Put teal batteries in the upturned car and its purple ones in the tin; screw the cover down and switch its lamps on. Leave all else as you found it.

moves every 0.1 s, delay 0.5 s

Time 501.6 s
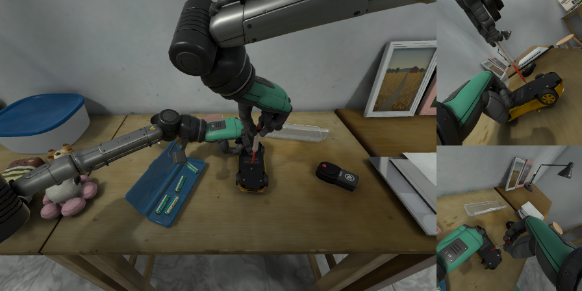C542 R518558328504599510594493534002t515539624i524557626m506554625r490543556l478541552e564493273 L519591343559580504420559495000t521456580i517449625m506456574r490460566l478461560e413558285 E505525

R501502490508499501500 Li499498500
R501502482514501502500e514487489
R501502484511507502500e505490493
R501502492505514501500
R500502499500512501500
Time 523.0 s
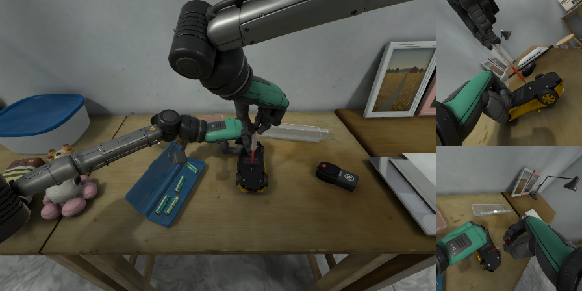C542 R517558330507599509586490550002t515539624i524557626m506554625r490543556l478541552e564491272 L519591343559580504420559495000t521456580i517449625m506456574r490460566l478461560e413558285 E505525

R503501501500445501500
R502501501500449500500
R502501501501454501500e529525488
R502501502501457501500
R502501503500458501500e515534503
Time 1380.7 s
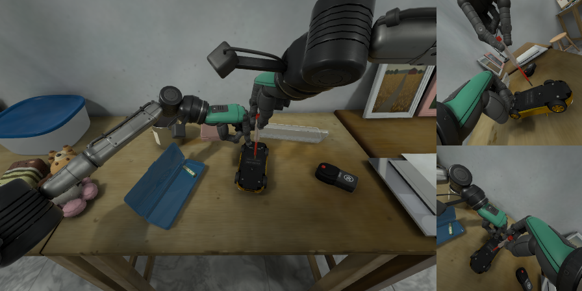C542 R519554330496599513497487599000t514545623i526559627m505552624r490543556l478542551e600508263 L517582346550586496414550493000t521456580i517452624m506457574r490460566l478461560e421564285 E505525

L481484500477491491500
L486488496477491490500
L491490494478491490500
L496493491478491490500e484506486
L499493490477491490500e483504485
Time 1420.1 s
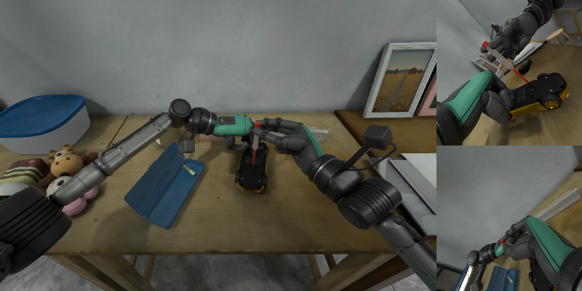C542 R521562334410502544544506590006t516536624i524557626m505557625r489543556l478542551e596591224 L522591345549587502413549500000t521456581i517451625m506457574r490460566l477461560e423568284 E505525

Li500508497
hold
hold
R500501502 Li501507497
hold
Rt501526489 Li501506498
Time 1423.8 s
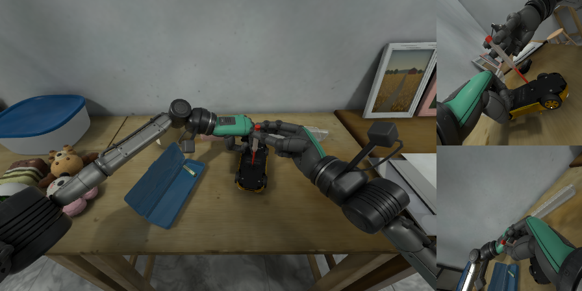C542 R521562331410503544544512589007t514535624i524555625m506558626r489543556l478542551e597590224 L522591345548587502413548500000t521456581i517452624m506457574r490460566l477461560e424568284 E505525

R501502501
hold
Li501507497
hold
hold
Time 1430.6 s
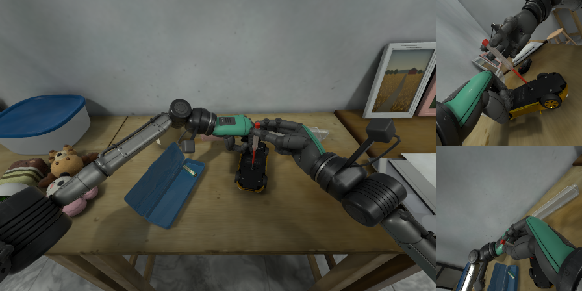C542 R521562333409503542542512590007t515535625i524556626m507557626r489543556l478542551e598589225 L522591345548588502412548500000t521456581i517452624m506457574r490460566l477461560e424568284 E505525

Rt499504499
hold
Li499497500
Li499497500
Li499496500
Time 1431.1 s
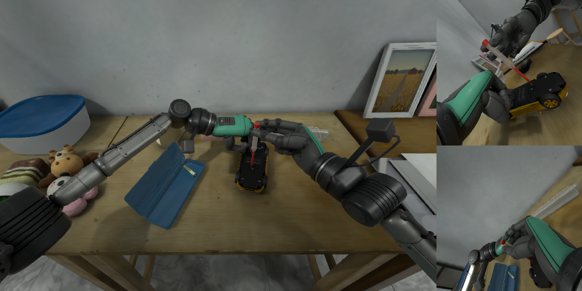C542 R521562333409503542542512590009t515533626i524557626m505556626r489543556l478542551e598589225 L522591345548588502412548500000t521456581i517451625m506457574r490460566l477461560e423568284 E505525

hold
Li499495501
Li499495501
Rt500511497i498499499m499501500
Rt501517495i498494498 Li499495501
hold
Ri498494498m500497498 Li499494501
Ri498493498m500493497 Li499494501
hold
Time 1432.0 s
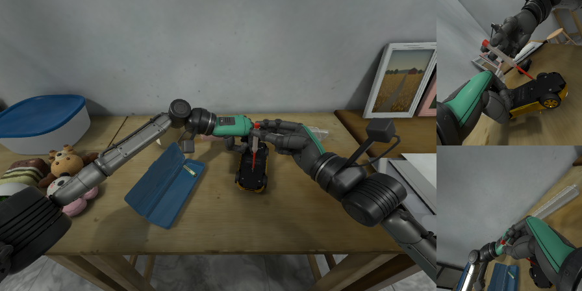C542 R521562333409503542542512590009t515532626i523557626m505555625r489543556l478542551e598589225 L522591345548588502412548500000t521456581i517451625m506457574r490460566l477461560e424568284 E505525

Rm501494497
hold
hold
hold
R501500501503500500500
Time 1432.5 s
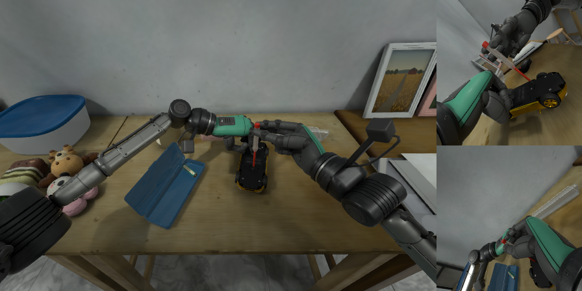C542 R521562333409503542542512590007t514537625i520559627m503559626r489543556l478542551e598589225 L522591345548588502412548500000t521456581i517450625m506457574r490460566l477461560e423568284 E505525

R500499500507500500500 Li499494501
R500500499509500501500 Li499494501
R500500498509500501500 Li499494501
R501500498508500501500 Li499494501
R501501499508500500500
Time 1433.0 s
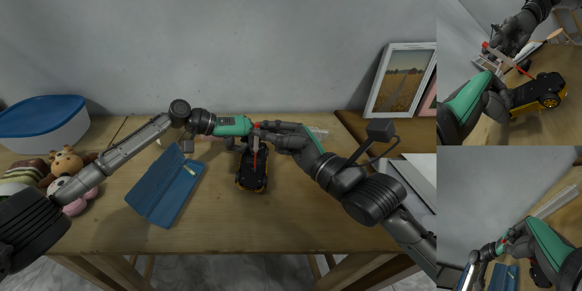C542 R521562333409503542542512590007t514537625i520559627m504558626r489543556l478542551e598589225 L522591345548588502412548500000t521456581i517450625m506457574r490460566l477461560e423568284 E505525

R500502499509500500500
R500503499508500500500
R500502499505500501500
hold
hold
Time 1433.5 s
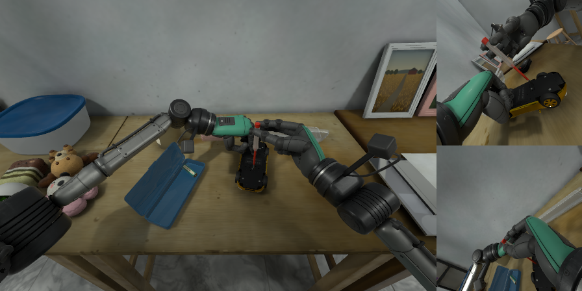C542 R521561332409497542542500591007t514537625i520559627m504558626r489543556l478542551e596591222 L522591345548588502412548500000t521456581i517450625m506457574r490460566l477461560e423568284 E505525

R501501501500500500500
hold
hold
R500500501
hold
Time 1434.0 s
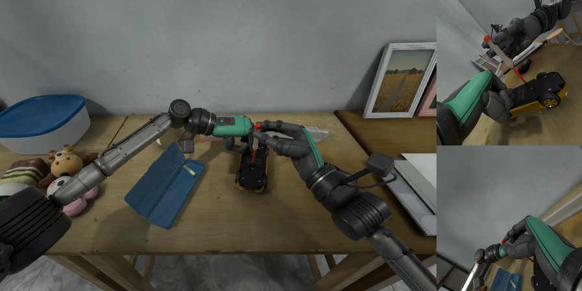C542 R521562331409492541542490590007t514537625i520559627m504558626r489543556l478542551e593593219 L522591345548588502412548500000t521456581i517450625m506457574r490460566l477461560e423568284 E505525

R500501500501500500500
R501502500
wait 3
Rm501495499
R500499502m501493499
Rm501491498
R501500501m500489497 Li499495501
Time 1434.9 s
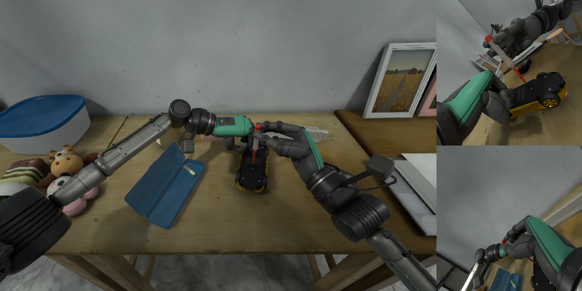C542 R521562331409492541542489590007t514537625i520559627m504558626r489543556l478542551e593593219 L522591345548588502412548500000t521456581i517450625m506457574r490460566l477461560e423568284 E505525

Rm500488495
Rm500489494
hold
Rt502523490i501491497m501497497
Rt502525489m501497497
Ri501490497m502495496
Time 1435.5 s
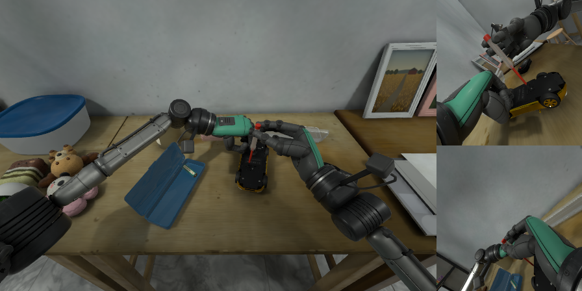C542 R521562331409492541542489590007t515537625i520559627m504557627r489543556l478542551e593593219 L522591345548588502412548500000t521456581i517450625m506457574r490460566l477461560e423568284 E505525

Rt501520492i500486496m501489494
Ri499485495m501487493
Rt501519492
hold
hold
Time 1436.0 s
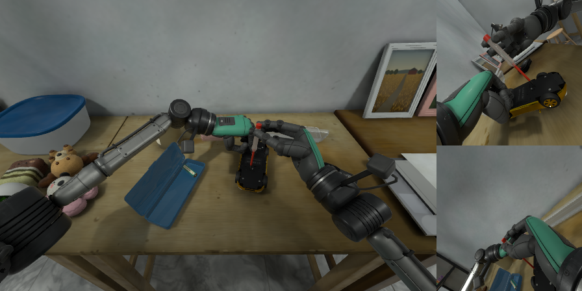C542 R521562331409492541542489590006t517539624i521562627m504558626r489543556l478542551e593593219 L522591345548588502412548500000t521456581i517450625m506457574r490460566l477461560e423568284 E505525

hold
hold
Rt502521491i499490497m498486493
Rt502523490i499489496
Rm500487493
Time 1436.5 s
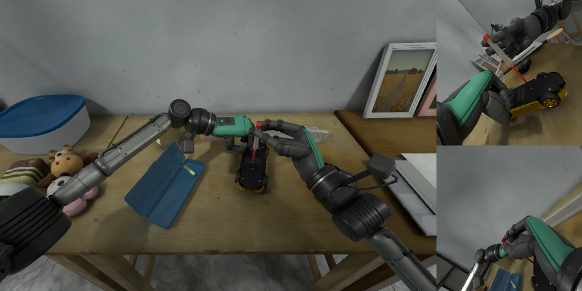C542 R521562331409492541542489590006t517539624i522560627m506558626r489543556l478542551e593593219 L522591345548588502412548500000t521456581i517450625m506457574r490460566l477461560e423568284 E505525

hold
hold
Rt501523490m500489494
hold
hold
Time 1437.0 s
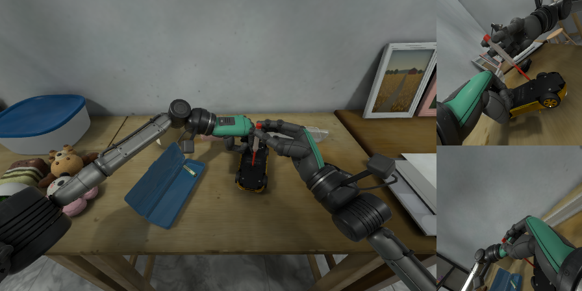C542 R521562331409492541542489590006t517538624i522561627m503557625r489543556l478542551e593593219 L522591345548588502412548500000t521456581i517450625m506457574r490460566l477461560e423568284 E505525

hold
R500500501502500499500
R500500502504500498500
R500501502505500498500
R500502501505500498500
R499503501505500497500
R500503501504500497500
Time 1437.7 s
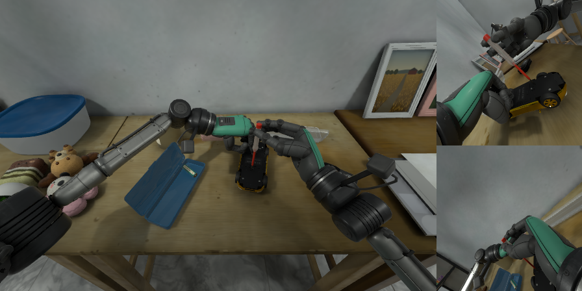C542 R521562331409492541542489590006t517538624i522561627m504557625r489543556l478542551e593593219 L522591345548588502412548500000t521456581i517450625m506457574r490460566l477461560e423568284 E505525

R500502502503500498500
hold
hold
hold
R501501500500502501500
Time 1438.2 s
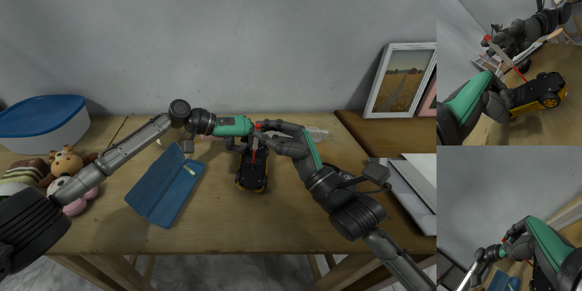C542 R520562331409493541541479589006t517538624i522561627m504557625r489543556l478542551e593594219 L522591345548588502412548500000t521456581i517450625m506457574r490460566l477461560e423568284 E505525

R501501500500504501500
R500502500500505500500
R500502500500505500500
hold
R500501501499501500500
hold
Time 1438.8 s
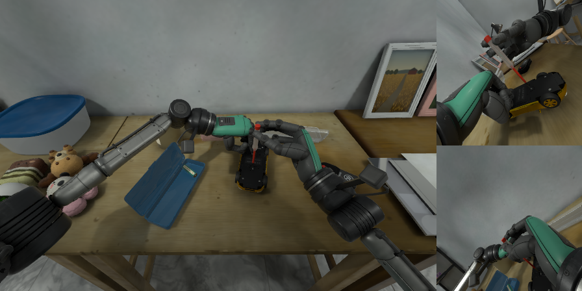C542 R520562331410492542543477588006t517538624i522561627m504557625r489543556l478542551e592594219 L522591345548588502412548500000t521456581i517450625m506457574r490460566l477461560e423568284 E505525

hold
hold
R501500501500501500500
R501500501500502500500
R501500501500502500500
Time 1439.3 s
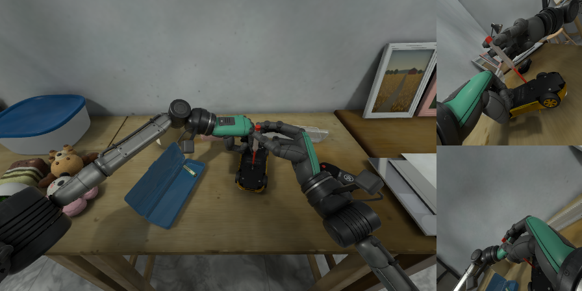C542 R520563331412493547547477585006t517538624i522561627m504557625r489543556l478542551e586598216 L522591345548588502412548500000t521456581i517450625m506457574r490460566l477461560e423568284 E505525

R501501501500502500500
R501501501
hold
hold
hold
hold
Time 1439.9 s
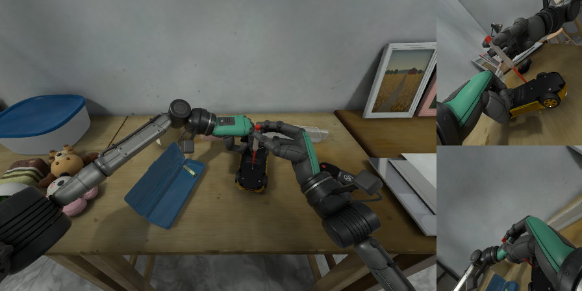C542 R521563331413493548549477584006t517538624i522561627m504557625r489543556l478542551e585599215 L522591345548588502412548500000t521456581i517450625m506457574r490460566l477461560e423568284 E505525

R500501501
hold
hold
hold
hold
R501501502
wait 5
R500501501
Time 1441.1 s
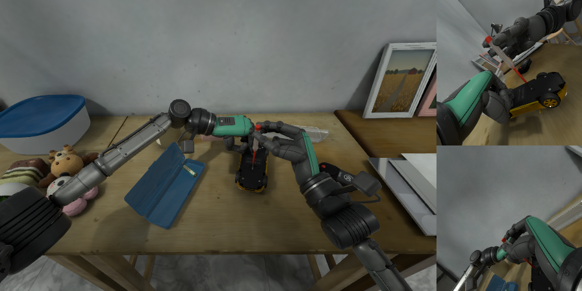C542 R521563331413493549550477584006t517538624i522561627m504557625r489543556l478542551e583599215 L522591345548588502412548500000t521456581i517450625m506457574r490460566l477461560e423568284 E505525

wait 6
R501502501
hold
hold
R500502501
hold
hold
hold
R499502503498500499500
R498501504497500497500
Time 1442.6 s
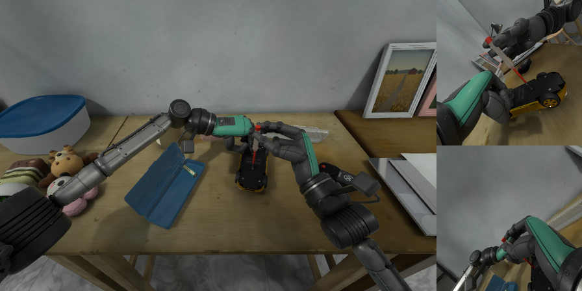C542 R521563331413493549549477584006t517539624i522561627m504557625r489543556l478542551e583599215 L522591345548588502412548500000t521456581i517450625m506457574r490460566l477461560e423568284 E505525

R498501505496496497500
R499501505497493498500
R500502504498497499500
R501502501500502500500
R504503496504503504500
R508504493508501508500
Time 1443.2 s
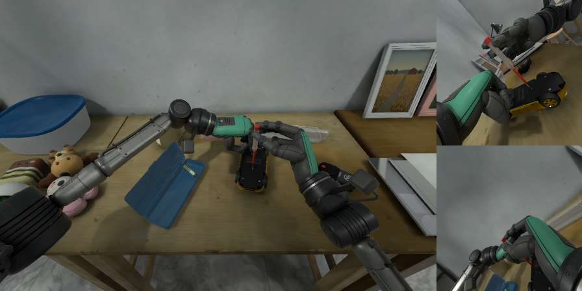C542 R520563332413495549549478584006t517539624i522561627m504557625r489543556l478542551e584599216 L522591345548588502412548500000t521456581i517449625m506457574r490460566l477461560e424568284 E505525

R508504495506499506500
R504503498503498503500
R500502500500504501500
R499502500499510501500
hold
